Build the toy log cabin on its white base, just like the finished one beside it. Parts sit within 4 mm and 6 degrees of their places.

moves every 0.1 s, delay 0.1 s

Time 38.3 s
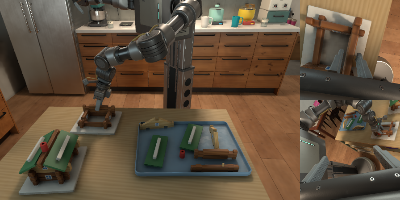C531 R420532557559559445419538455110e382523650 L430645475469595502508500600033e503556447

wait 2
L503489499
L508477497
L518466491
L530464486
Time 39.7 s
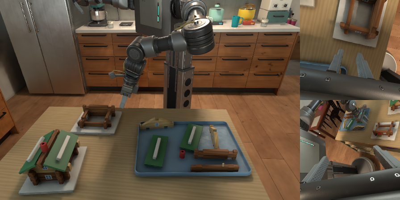C531 R420532557559559445419538455110e382523650 L471629453466594502506500600033e549544431

L553505470
L553505470500500501500
L552505470501499501500
L552505470
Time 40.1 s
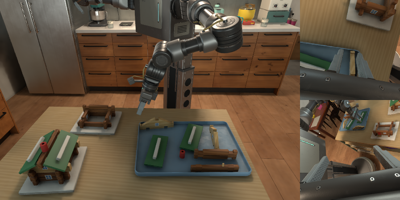C531 R420532557559559445419538455110e382523650 L492631441464593502506500600033e573542433

L552505470500499502500
L552505471
L553505470
L553505470500500501500
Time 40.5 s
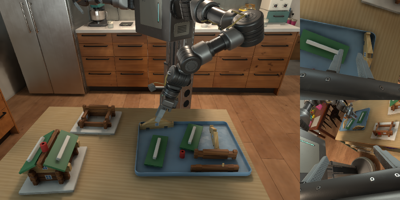C531 R420532557559559445419538455110e382523650 L512633430462593502505500600033e591538439

L553505470500500502500
L552505470
L552505471500499501500
L551505470500499501500
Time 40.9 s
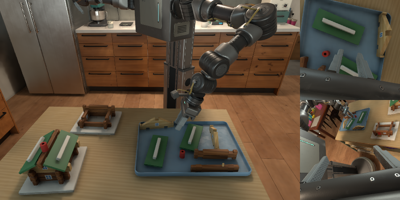C531 R420532557559559445419538455110e382523650 L532635418460592502505500600033e602534445

L552506470500499502500
L551506470
L552507470500499501500
L549508472500499501500
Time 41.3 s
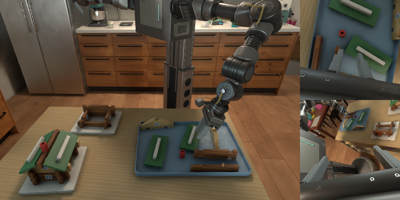C531 R420532557559559445419538455110e382523650 L553637407458591502504500600033e606532448

L537509477
L525510484
L512507491
L505503497500500500500
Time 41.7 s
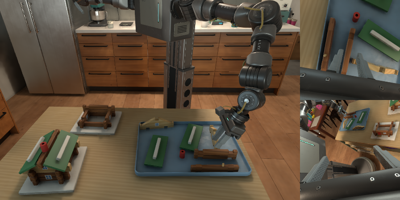C531 R420532556559559445419538455110e382523650 L564641400457590502503500600033e605534447

hold
hold
hold
L497508501
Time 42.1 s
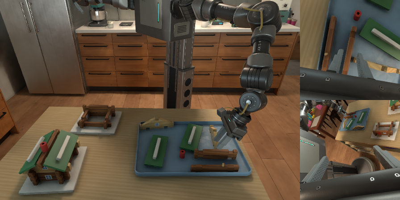C531 R420532557559559445419538455110e382523650 L565641400457590502503500600033e605534447

L494517501
L492525502
L493526501
L494522501
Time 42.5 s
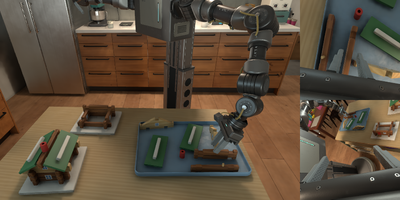C531 R420532557559559445419538455110e382523650 L562649401457590502504500600033e601538444

L496516500
L498508500
hold
L500500500
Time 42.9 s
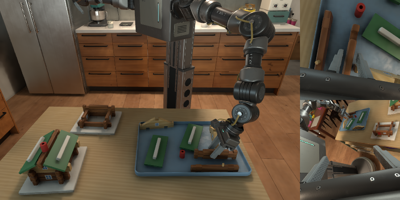C531 R420532557559559445419538455110e382523650 L561653400457590502503500600033e598541443

L500500500500500500467
hold
hold
hold
hold
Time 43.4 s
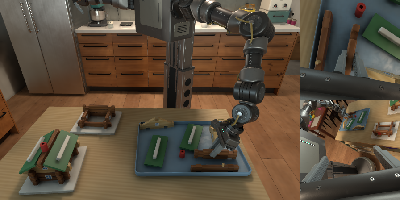C531 R420532557559559445419538455110e382523650 L561653400457590502504500600015e598541443

hold
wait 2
L498488501
L494476503
L482465507
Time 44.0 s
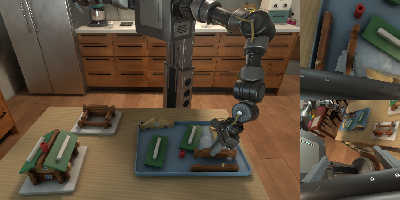C531 R420532556559559445419538455110e382523650 L560649401457590501503500600015e600539444

L468463513
L454468518500501500500
L447477521
L444486522
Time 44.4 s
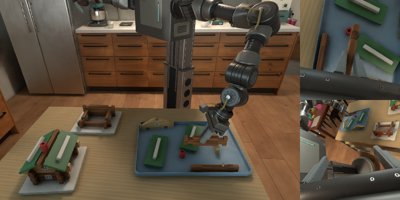C531 R420532557559559445419538455110e382523650 L545637407458591501504500600015e603534446

L444492522
L442496523
L443498523500501501500
L442499523
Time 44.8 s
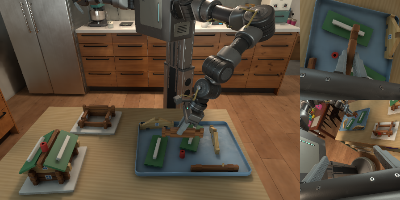C531 R420532557559559445419538455110e382523650 L523635415457590502504500600015e596537442

L442499523
L442499523e462512485
L442499523500501500500
L443498523
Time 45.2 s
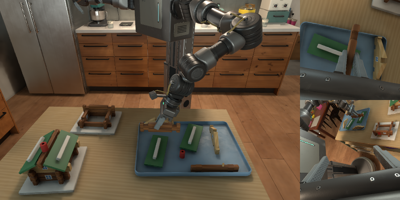C531 R420532557559559445419538455110e382523650 L500635424457590502505500600015e582542436

L444499523
L443499523
L442499522
L442499523
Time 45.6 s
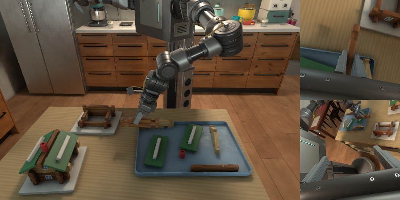C531 R420532557559559445419538455110e382523650 L478635432457590502506500600015e564548433

L442499523500501500500
L443499523
L443498523e443504504
L442499523
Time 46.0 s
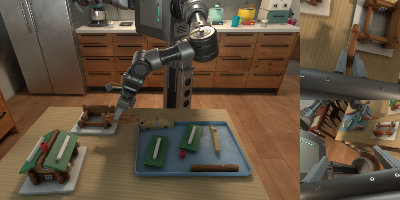C531 R420532557559559445419538455110e382523650 L455635441457590503507500600015e543551433

L443500523
L444502523500501500500
L448504521
L458506517
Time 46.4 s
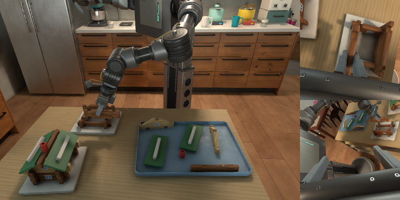C531 R420532557559559445419538455110e382523650 L433636450458590504508500600015e521554438

L471508512
L486506506
hold
hold
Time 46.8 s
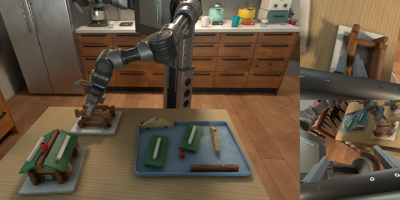C531 R420532557559559445419538455110e382523650 L425638453457590503507500600015e513555442

hold
hold
L500507500
L500513499
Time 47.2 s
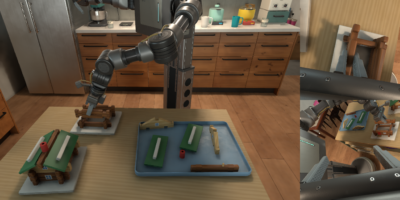C531 R420532557559559445419538455110e382523650 L425638453457590503507500600015e513556442

L501515499
L500511500
L500509500
L501509500
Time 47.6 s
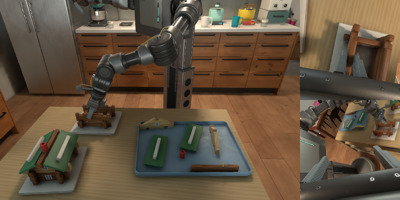C531 R420532557559559445419538455110e382523650 L425644452457590503507500600015e512559443

hold
L500502500
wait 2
L500500500
L500500500500500500518
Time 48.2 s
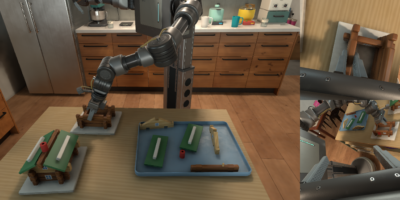C531 R420532557559559445419538455110e382523650 L425645452457590503508500600015e512560443

L500499500
L500498500
hold
hold
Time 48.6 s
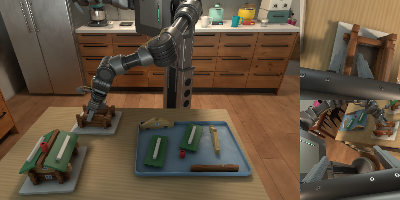C531 R420532557559559445419538455110e382523650 L425645452457590503508500600033e512559443

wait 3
L505490500500499500500
L511480499500498500500
L526471496500494500500
L541471493500489500500
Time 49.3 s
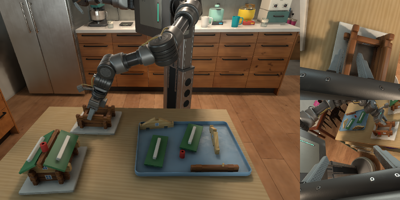C531 R420532557559559445419538455110e382523650 L428640452457590503506500600033e517556440

L553476491500485500500
L557484490500483500500
L560493490500482499500
L560497490500482499500
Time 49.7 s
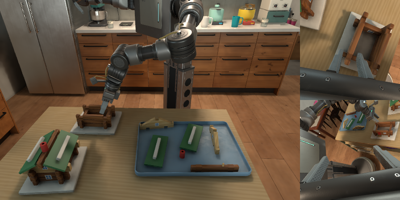C531 R420531557559559445419538455110e382523650 L448631449457590494485500599033e537552434

L560500490500481499500
L561501490501481500500
L561501489501481500500e549490498
L563502489500481499500
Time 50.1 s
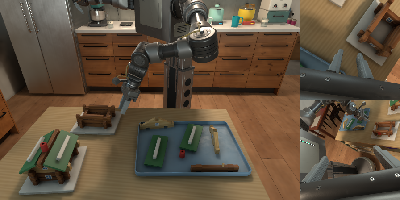C531 R420532557559559445419538455110e382523650 L471631445461590484461500592033e556550432

L561502490500481499500
L561502491500481499500
L561501490500481500500
L562501490500481500500
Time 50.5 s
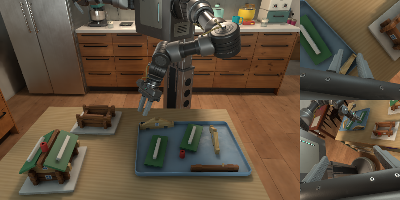C531 R420532557559559445419538455110e382523650 L496632441467591474439500579033e575546434

L562502490500481500500
L562502490500481500500
L563502490500481499500
L561501491500481499500
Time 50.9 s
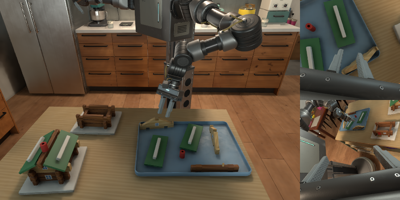C531 R420532557559559445419538455110e382523650 L520632438474591466420500560033e594540441

L561501491501481500500
L562502491501481500500
L562503490500481500500
L561504490500481500500
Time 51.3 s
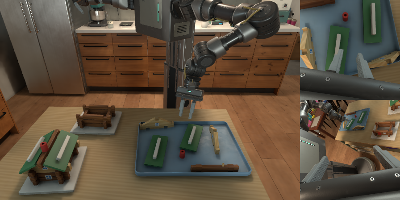C531 R420532557559559445419538455110e382523650 L544633434484591462408500538033e608530449

L560507489500482500500e526481521
L556510488500483500500
L542514488500487500500
L527515490500492500500
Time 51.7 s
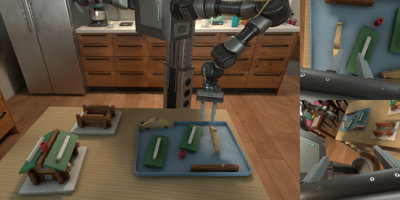C531 R420532557559559445419538455110e382523650 L567636430494591459401500515033e616524456

L512510494500496499500
L504504497
hold
hold
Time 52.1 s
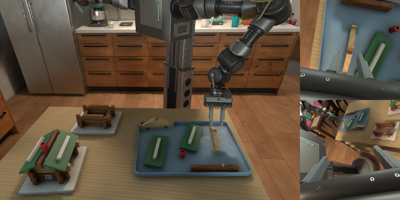C531 R420532556559559445419538455110e382523650 L571639428496591459400500510033e615525455

hold
L499508498
L498517496
L498523494
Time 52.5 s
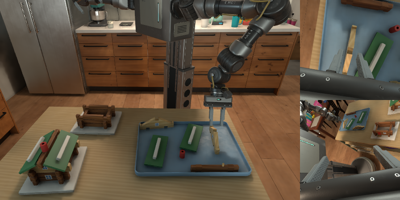C531 R420531557559559445419538455110e382523650 L571641428496591459400500510033e614527454

L498523494
L499520495
L499515497
hold
